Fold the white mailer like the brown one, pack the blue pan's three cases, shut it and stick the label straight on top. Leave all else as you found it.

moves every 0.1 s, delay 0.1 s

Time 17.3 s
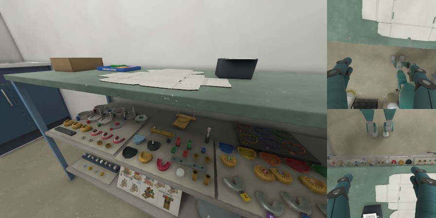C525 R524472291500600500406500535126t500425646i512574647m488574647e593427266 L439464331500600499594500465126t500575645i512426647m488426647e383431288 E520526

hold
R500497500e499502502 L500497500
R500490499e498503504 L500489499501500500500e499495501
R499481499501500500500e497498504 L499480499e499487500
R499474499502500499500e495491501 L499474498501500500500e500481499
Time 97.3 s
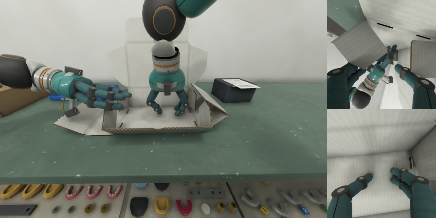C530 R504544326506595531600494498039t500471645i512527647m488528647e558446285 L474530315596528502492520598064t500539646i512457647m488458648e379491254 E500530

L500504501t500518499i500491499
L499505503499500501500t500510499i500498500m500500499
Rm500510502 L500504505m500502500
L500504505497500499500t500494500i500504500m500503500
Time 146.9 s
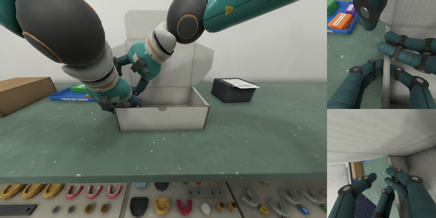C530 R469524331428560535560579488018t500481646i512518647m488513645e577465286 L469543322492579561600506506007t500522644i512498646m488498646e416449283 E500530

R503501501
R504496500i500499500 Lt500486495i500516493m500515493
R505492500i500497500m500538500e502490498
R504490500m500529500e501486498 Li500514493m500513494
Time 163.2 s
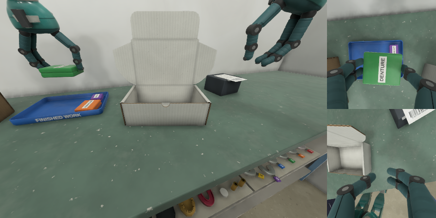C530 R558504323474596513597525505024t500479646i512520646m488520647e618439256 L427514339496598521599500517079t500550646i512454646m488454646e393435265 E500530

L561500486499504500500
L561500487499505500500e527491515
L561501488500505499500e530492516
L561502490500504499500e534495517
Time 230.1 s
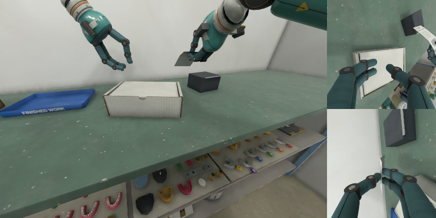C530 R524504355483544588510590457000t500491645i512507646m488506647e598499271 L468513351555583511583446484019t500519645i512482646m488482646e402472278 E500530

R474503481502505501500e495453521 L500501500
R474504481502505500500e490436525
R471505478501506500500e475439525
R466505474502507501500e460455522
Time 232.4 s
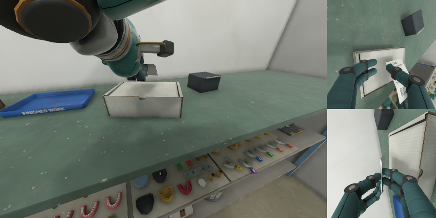C530 R485509326505534594498594466000t500491645i512508646m488506647e551463287 L468513352555583511583446484019t500519645i512482646m488482646e403472279 E500530

hold
hold
R502514505502498498500e495495500 L510501500499499500500
R504527509503497497500e491492499 L520503501
R504524508499497498500e493493499 L524504501498499500500
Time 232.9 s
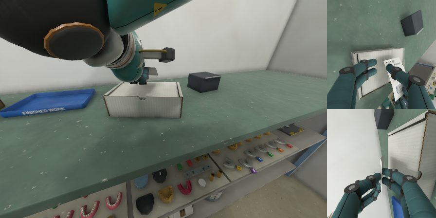C530 R486515328504532595501595468000t500491645i512508646m488506647e549461287 L472513351555583510583446485019t500519645i512482646m488482646e405472280 E500530

R501512504495499499500e498493499 L523502502
R500509502493500500500e502496500 L523505501498499500500
R500508502492500501500 L523506500497499499500
R500507502491500500500 L521508501496499499500
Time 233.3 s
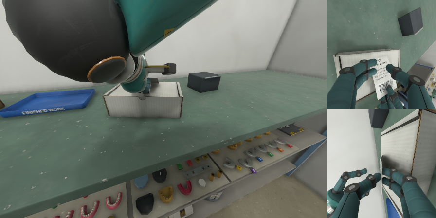C530 R486520330503540592502592460000t500491645i512508646m488506647e549460287 L482515352556583508583445488019t500519645i512482646m488482646e412473283 E500530

R500506501490500500500 L520510501495500498500
R500505501490500500500 L517513501494500497500
R500505501490500501500 L513515501493500497500
L506515501
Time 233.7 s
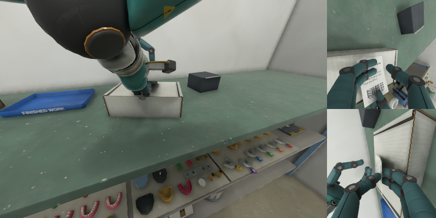C530 R486523330503553585501585447000t500491645i512508646m488506647e552459287 L489520352558581501581442493019t500519645i512482646m488482646e420475285 E500530

R500501500498500500500 L502515500
L500516500500500500500
R500500500 L500515500
L500509500
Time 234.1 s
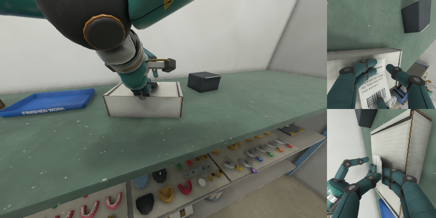C530 R486523330503554584502584446000t500491645i512507646m488506647e552459287 L490526352559581500581441494018t500519645i512484646m488484646e422478285 E500530

Rt500501500m500499500
R500499501499500500500 Li500497502m500496502
R500498502t500499500i500501500m500501500 Li500496502m500495502
R500496503499500500500t500498500i500503500m500502500
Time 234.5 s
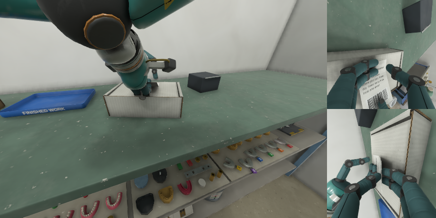C530 R486523330503555583501583445000t500491645i512508646m488506647e553459287 L490526352559581500581441494016t500519645i512485645m488486645e422479286 E500530

R501497503499500500500t500496500i500504500m500504500 Li500494502m500493502
R501497503499500500500t500495500i500505500m500505500 Li500494503m500493503
R500497503499500500500t500490500i500510500m500515499 Li500493503m500492503
R500496503499500500500m500516499 Li500493503m500491503
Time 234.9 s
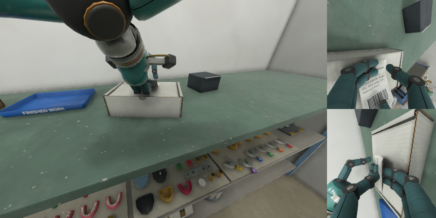C530 R486521331503557582502582443010t500485645i512513646m488511647e553458287 L490526352559581500581441494017t500519645i512485646m488485646e422478286 E500530

R500497503499500500500m500515499 Li500492503
R500498502i500503500m500510499 L500506500m500491503
Rm500500501 Li500492503m500490503
Ri500502500m500496501
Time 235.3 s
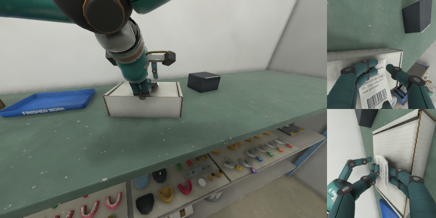C530 R486521332503557582502582443026t500479645i512520646m488525646e553458287 L490526352559581500581441494017t500519645i512484646m488484646e422478286 E500530

Rm500495501 Li500491503m500490503
Rm500496500
Lm500489502
R500500499 Li500491502m500489502
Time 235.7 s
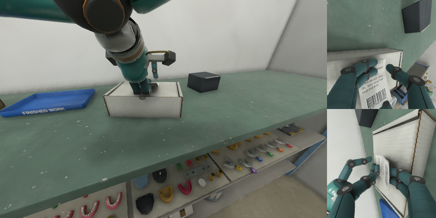C530 R486521332503557582502582443024t500479645i512521646m488521647e553458287 L490526352559581500581441494018t500519645i512484647m488484646e422478286 E500530

R500500498499500500500i500499500 Li500490502
R500500497 Lm500489503
R500500498 Lm500489503
R500500498 Lm500489503
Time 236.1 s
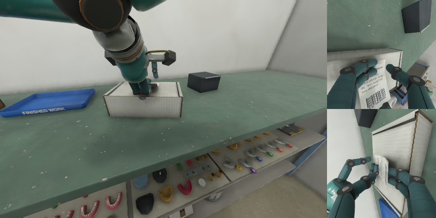C530 R486521331503558581502581442024t500479645i512520646m488520647e553457287 L490526352559581500581441494019t500519645i512483646m488483646e422478286 E500530

R500500498499500500500
R500500498 Lm500488503
R500500497499500500500 Li500490502
R500500493499500500500
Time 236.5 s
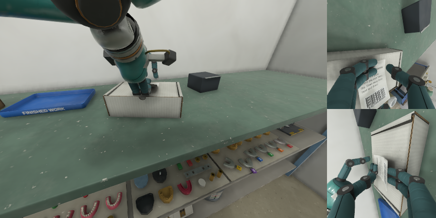C530 R486521329503559581502581441024t500479645i512520646m488520647e554457287 L490526352559581500581441494019t500519645i512483646m488483646e422478286 E500530

R500500490499500500500
R499499490498500500500 Li500490503m500488504
R499499490
R500499490499500500500e498496499
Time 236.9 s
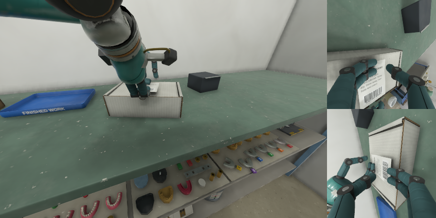C530 R486520324503561580502580439024t500479645i512520646m488520647e553457287 L490526352559581500581441494020t500519645i512482647m488482647e422478286 E500530

R500500492499500500500e498496499
R499500496499500500500
R499501499
Li500492502
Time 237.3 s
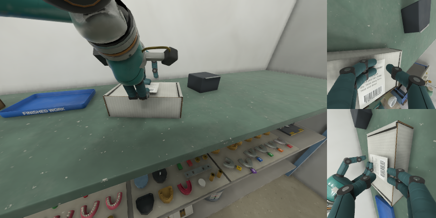C530 R486520322503561579502579439024t500479645i512520646m488520647e553456287 L490526352559581500581441494020t500519645i512481647m488482647e422478286 E500530

hold
hold
hold
Lm500489503
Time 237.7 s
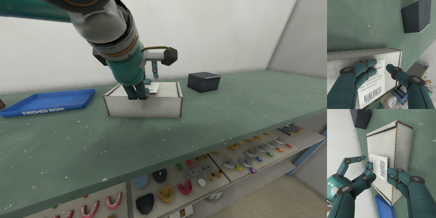C530 R486520322503561579501579439024t500479645i512520646m488520647e553456287 L490526352559581500581441494020t500519645i512482647m488482647e422478286 E500530

Li500492502
hold
Lm500489502
hold
hold
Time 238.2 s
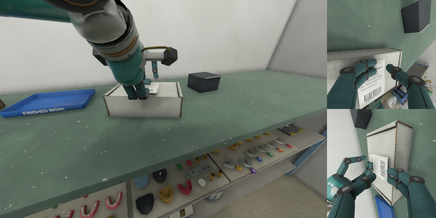C530 R486520322503561579501579439024t500479645i512520646m488520647e553456287 L490526352559581500581441494020t500519645i512482647m488482647e422478286 E500530

hold
hold
R499507496500501501500t500505500i500495500m500495500
R499513491501501501500 Li500493501
R499516489502501501500t500505500m500495500
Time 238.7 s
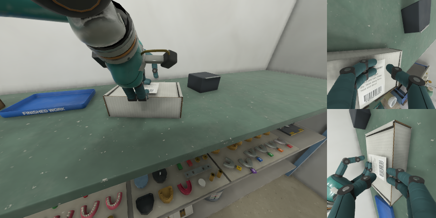C530 R486523320503561579500579439018t500483645i512517646m488517647e552458287 L490526352559581500581441494020t500519645i512482647m488482646e422478286 E500530

R499515490502501501500t500505500i500495500m500495500 Li500493502
R499517491501501501500t500504500i500495500m500495500 Lm500488503
R499517492501501501500t500501500i500498500m500499500
R499518495t500505498i500496499m500496499
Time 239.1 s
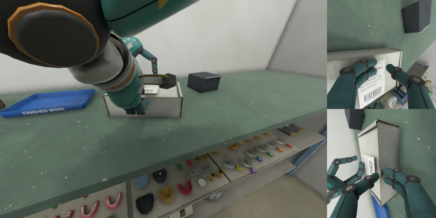C530 R485530315503559581498581441008t500487645i512512646m488512647e549464287 L490526352559581500581441494019t500519645i512482646m488482646e422478286 E500530

R500519498t500501500i500498500m500498500
R500517504t500504499i500497499m500496499
R500515507t500507497i500494498m500494498 L499507499
R500508505t500499500i500500501m500501500 L498506493
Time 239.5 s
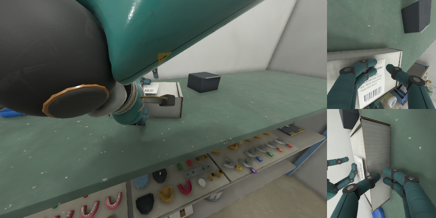C530 R485537316503559581498581441001t500491644i512509646m488509646e548469287 L490526352559581500581441494020t500519645i512482647m488482646e422478286 E500530

R500503502t500497501i500501501m500502501 L498505486m500488503
L498505482
L498505481
Ri500501500 L498506481
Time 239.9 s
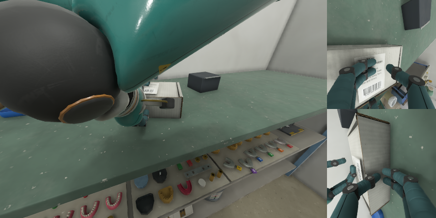C530 R485537316503559581498581441004t500489645i512510646m488510647e548469287 L490525346559581501581441494022t500519645i512479648m488480647e415479283 E500530

Rt500499501 L498507481i500497500m500491502
R500501500t500498501 L498507481
L498506481i500498500m500492502
Rt500498501 L499506482i500498501m500493502
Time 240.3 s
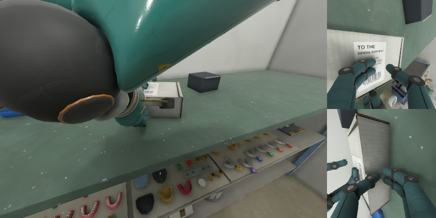C530 R485537316503559581498581441005t500489645i512511646m488510647e548469287 L489526339559581500581441494022t500519645i512479647m488480647e408480280 E500530

L499506482i500499501
L499506481i500500501m500494502
Rt500498501 L498505483
L498498490m500494502
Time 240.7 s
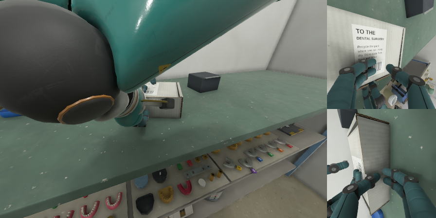C530 R485537316503559581498581441005t500489645i512511646m488510647e548469287 L489526332559581500581441494021t500519645i512481647m488481647e403480278 E500530

L500492500i500499500m500494502
Rt500498501 L507491520i500501499m500496501
Rt500498501 L514495538i500502499m500504499
L518498546i500502499m500506498
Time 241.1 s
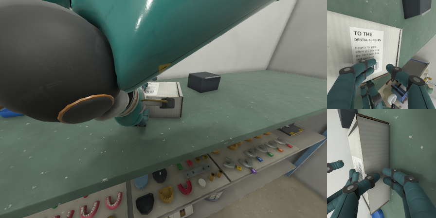C530 R485537316503559581498581441006t500488646i512511646m488510647e548469287 L491523339559581500581441494023t500519645i512481647m488476649e410478282 E500530

L517499544m500506498
L511503528
L503508509m500502499
L499510500
